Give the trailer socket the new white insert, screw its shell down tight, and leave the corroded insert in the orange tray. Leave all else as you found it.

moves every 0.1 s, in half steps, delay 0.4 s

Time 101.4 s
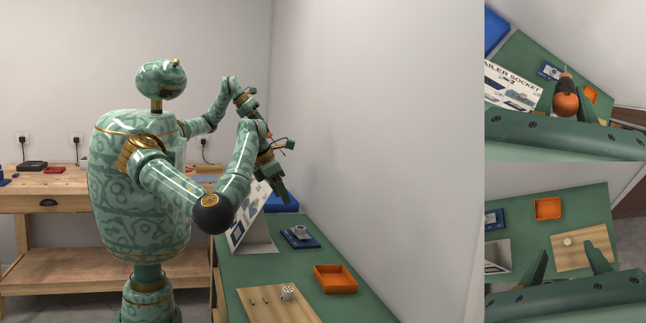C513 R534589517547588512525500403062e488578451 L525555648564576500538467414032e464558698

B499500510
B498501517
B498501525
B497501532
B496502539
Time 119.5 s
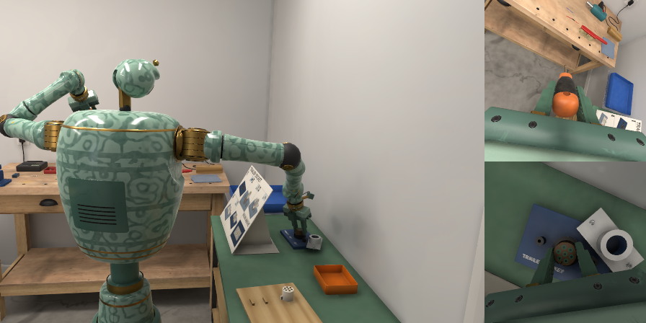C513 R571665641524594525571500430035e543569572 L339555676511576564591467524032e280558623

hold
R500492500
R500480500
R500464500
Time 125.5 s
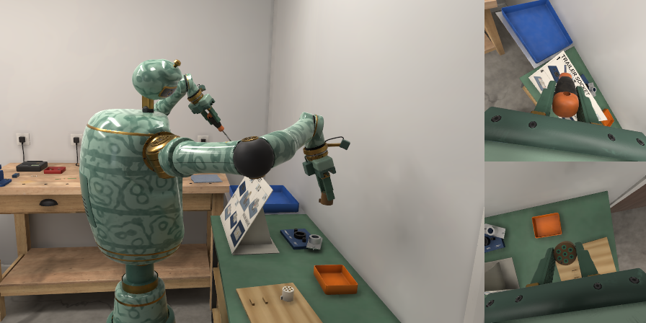C513 R568588523533594506518500402035e509547461 L474555682558576527571467438032e398558701

R517562528500496500500
R526584539499494498500
R530598544499494498500
R529604549502494499500
R529604549502494499500e533528547
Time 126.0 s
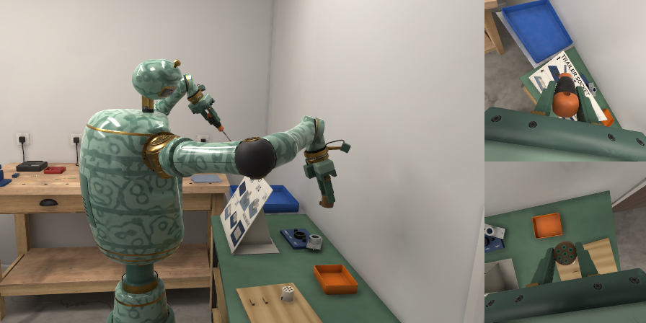C513 R569592525533594506518500402035e510548462 L474555682558576527572467438032e397558701

R531606548501494497500
R532606550501494497500
R532606550501494497500
R531600546501494497500
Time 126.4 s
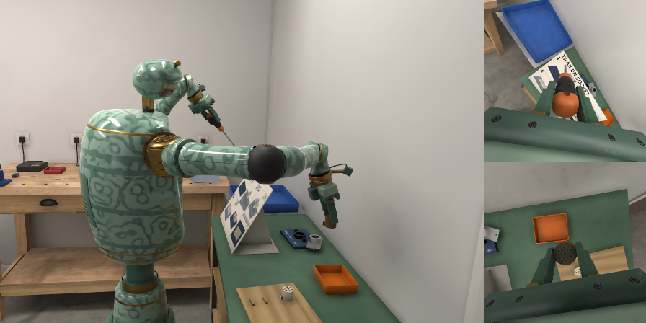C513 R575610533532594507521500402035e518554470 L474555682558576527572467438032e397558701

R527590541501494497500
R519568531
R512542521501496497500
R506520510
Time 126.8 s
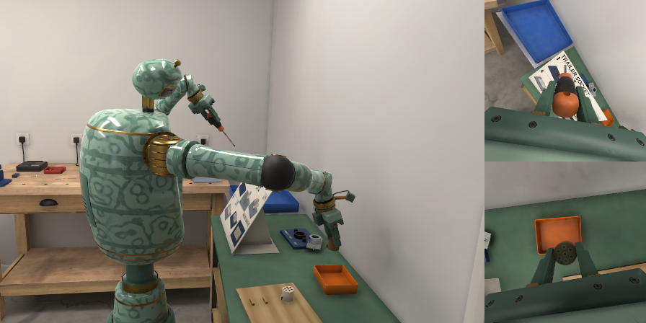C513 R583636545532594509526500403035e525563484 L474555682558576527572467438032e397558701

hold
hold
hold
hold
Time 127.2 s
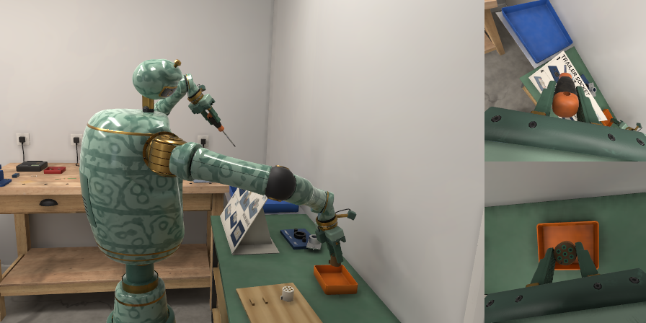C513 R588652552532594510529500404035e527572495 L474555682558576527572467438032e397558701

hold
hold
R499496498
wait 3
R497508499
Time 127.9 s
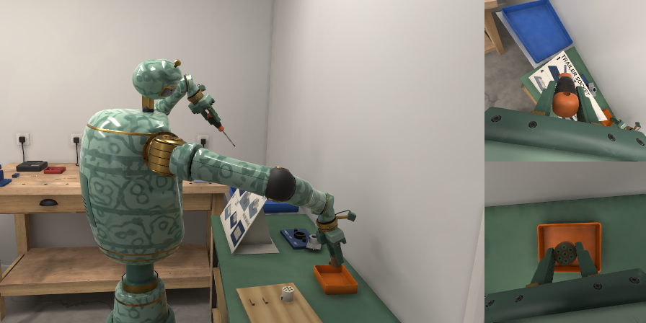C513 R588653553533594511530500404035e527572496 L474555682558576527572467438032e397558701

R497520497e503504507
R497534497
R497544497
R497546497
R497540499
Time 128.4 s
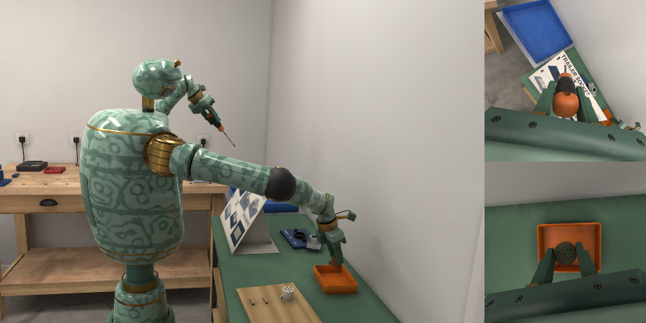C513 R588653553533594511530500404035e527573496 L474555682558576527572467438032e397558701

R499530498
R500522500
R498512501
R500506500
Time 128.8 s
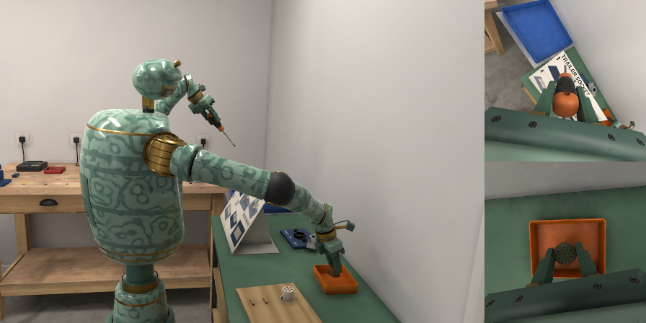C513 R587662552533594510530500404035e527577498 L474555682558576527572467438032e397558701

R499502498
hold
R499500498498500501500
hold
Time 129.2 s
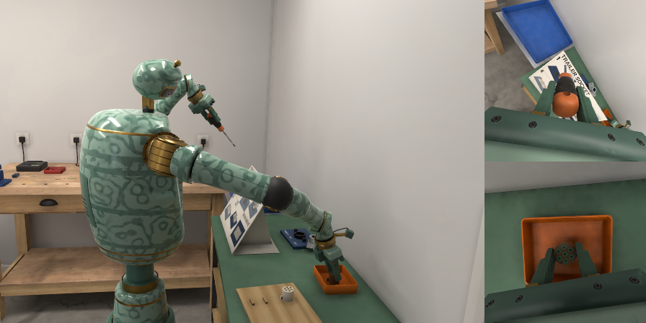C513 R587668552533594511530500404035e527580500 L474555682558576527572467438032e397558701

hold
R500500500500500500518
hold
hold
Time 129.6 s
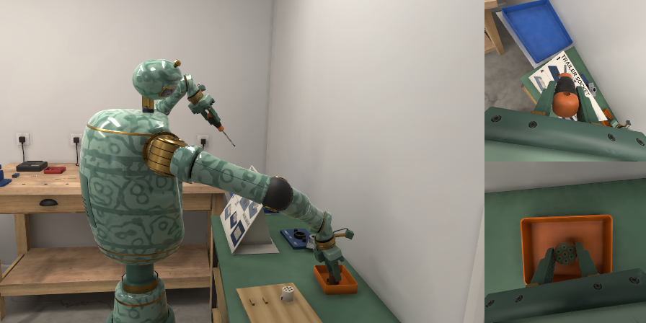C513 R587668552533594510530500404035e527580500 L474555682558576527572467438032e397558701

hold
R497496499
R495486498
R492472497
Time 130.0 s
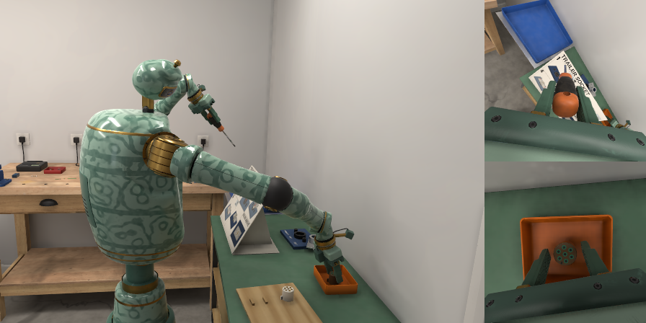C513 R587668552532594510530500404053e527580501 L474555682558576527572467438032e397558701

R485450495
R475434490500502500500
R458434480500508500500
R440444467500516500507e488456440
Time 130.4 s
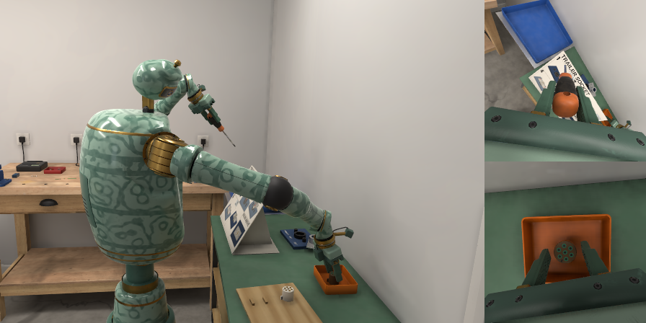C513 R587666552533594510529500404053e527580500 L474555682558576527572467438032e397558701

R420464454501524502500
R402482441499530503500
R394496436499532503500
R391500435501532502500
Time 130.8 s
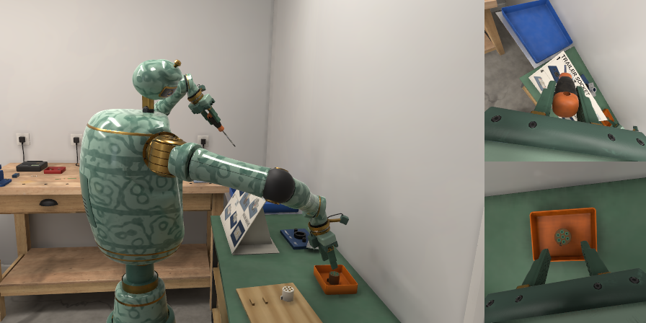C513 R580653548534594509526500403053e526572490 L474555682558576527571467438032e397558701

R395508438500530500500
R406514444500528500500
R428516457498522501500
R453514473498514501500
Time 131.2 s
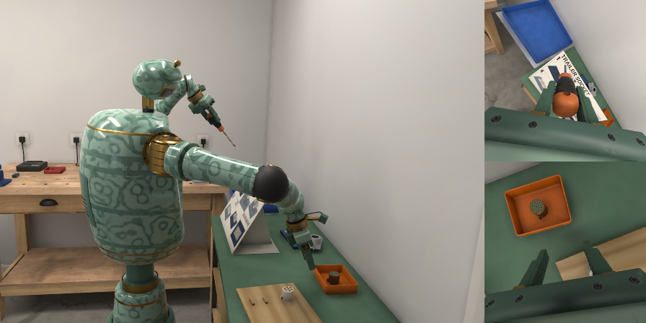C513 R562649538534594502507500400060e520567475 L474555682558576527571467438032e397558701

R475510486
hold
hold
hold
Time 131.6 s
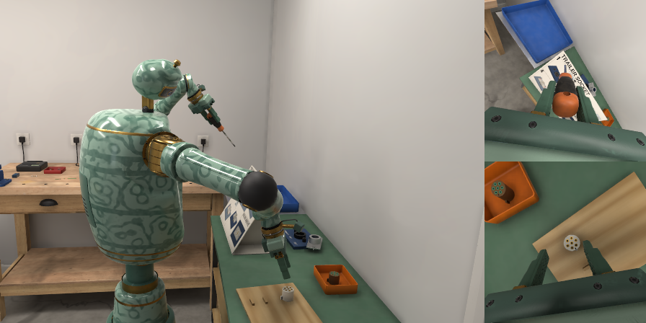C513 R541652525535594495485500401060e513568464 L474555682558576527572467438032e397558701

R504510499500502500492
R507522497
R509536495e509506512
R510544494
R513544495
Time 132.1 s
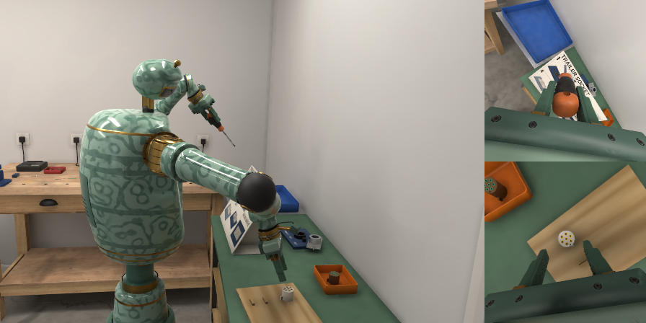C513 R539653524534594494484500401060e512568463 L474555682558576527572467438032e397558701

R513538495
R510526498
R506516498
R502506499
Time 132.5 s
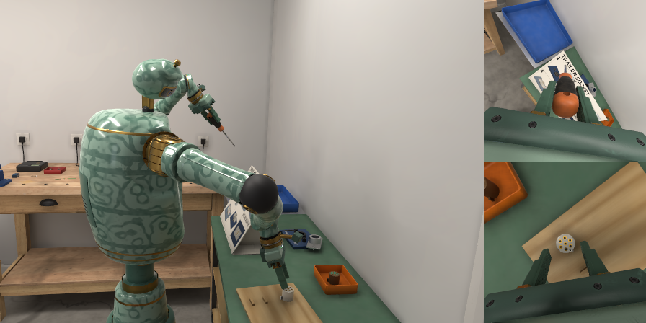C513 R541660523534594494483500401052e513570465 L474555682558576527572467438032e397558701

R498500501501500502500
hold
R500500500500500500488
hold
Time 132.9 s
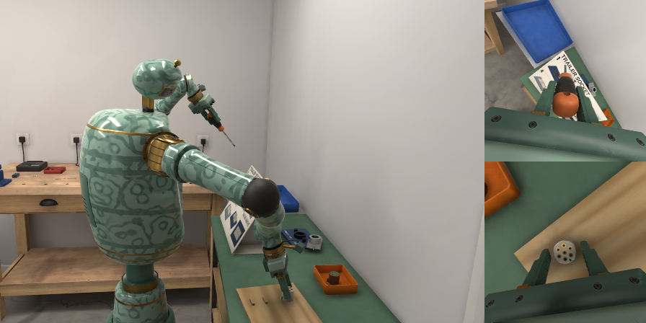C513 R544667522534594494483500401052e514573468 L474555682558576527572467438032e397558701

hold
hold
R499498498500500500487
hold
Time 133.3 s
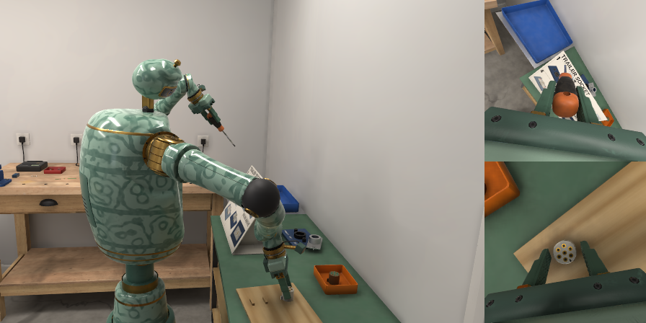C513 R544667522533594494483500401052e515573468 L474555682558576527572467438032e397558701

hold
hold
hold
hold
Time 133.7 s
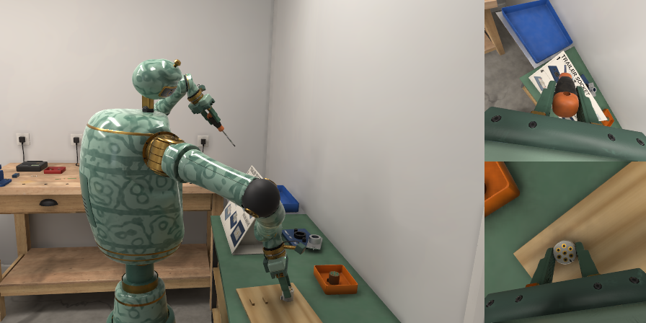C513 R544667522534594494483500401035e515573468 L474555682558576527572467438032e397558701

R500486500
R500470500
R500448500
R501428497500502500500
R505410492500506500500
R509398486500508500500
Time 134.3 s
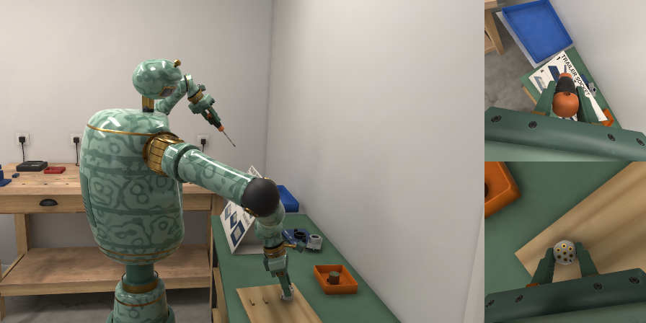C513 R544665522534594494483500401035e514573467 L474555682558576527572467438032e397558701

R512388480501512502500
R514384475499514503500
R515382473499514503500
R515382473499516503500
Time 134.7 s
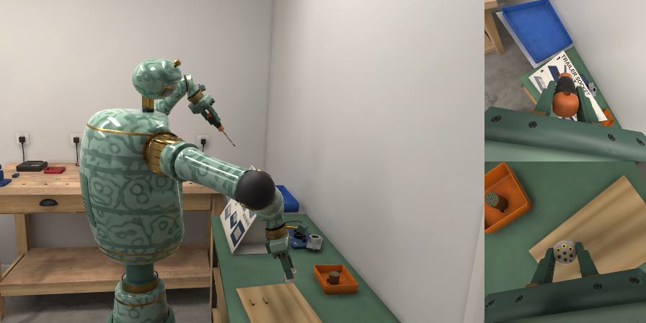C513 R544648521534594494480501402035e511567462 L474555682558576527572467438032e397558701

R515382473501516502500
R518382474501516502500
R516386475499514503500
R515398477499512503500e501470504 Le501500502
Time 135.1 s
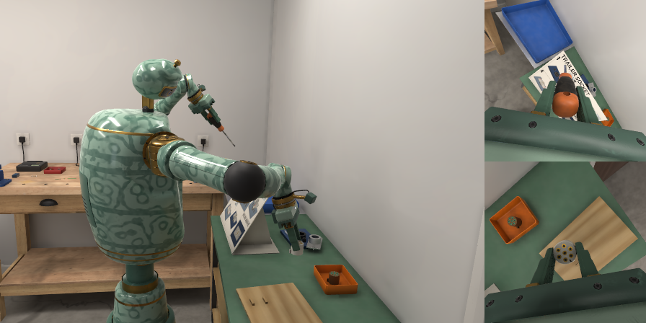C513 R548622516532594491471501404035e504560455 L474555682558576527572467438032e397558701

R511422483501510502500
R506448489501508502500
R504474494
R501490497
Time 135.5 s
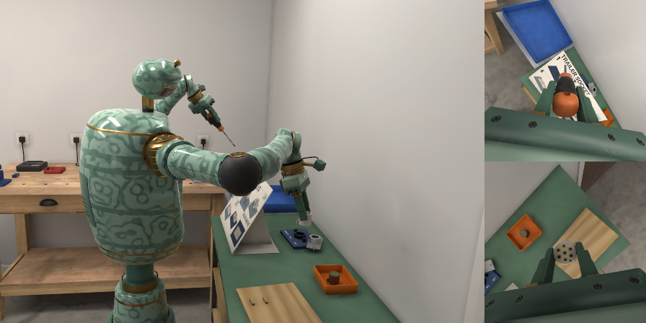C513 R551597510529595488461501408035e502555453 L474555682558576527572467438032e397558701

hold
hold
hold
B499500505
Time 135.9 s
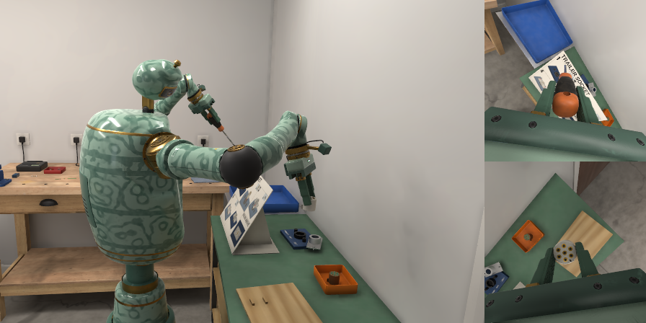C513 R552588508528595488457501410035e502551453 L474555682558576527572467438032e397558701

B498500513
B498500522
B497500531
B495501540
B494501547
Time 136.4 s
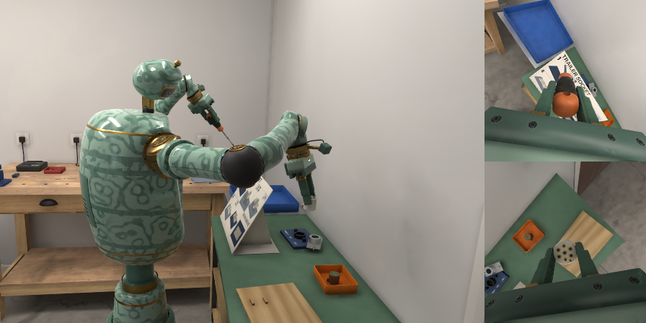C513 R553588509528595488458501409035e502551454 L472555682558577528572467439032e396558701

B493500555
B492500561
B492500568
B491500572
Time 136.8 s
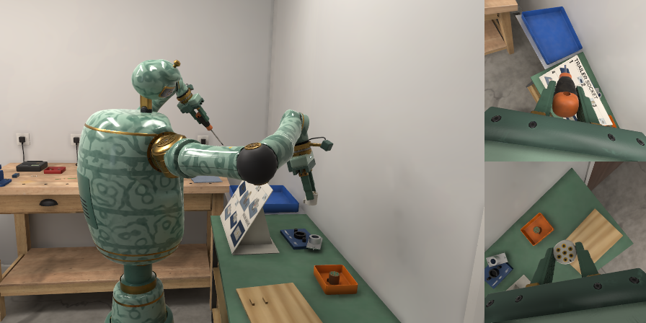C513 R556588523529595491468501405035e511551461 L458555687555577534578467447032e383558698

B491501575
B491501579
B490500579
B490500580
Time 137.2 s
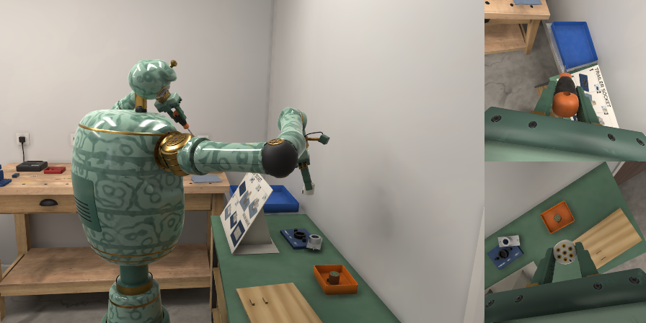C513 R558588550530595497487501401035e525551479 L430555691547576544587467463032e355558687

B490500579
B490500577
B491500575
B492500570
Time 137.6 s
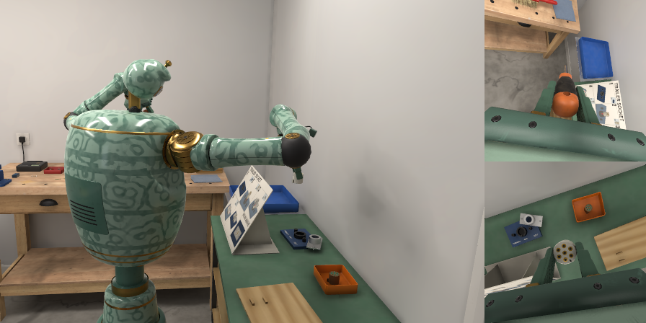C513 R553588582530595504511501401035e538551506 L395555689535576554593467485032e324558667

B492501565
B493501558
B494500553
B494500545
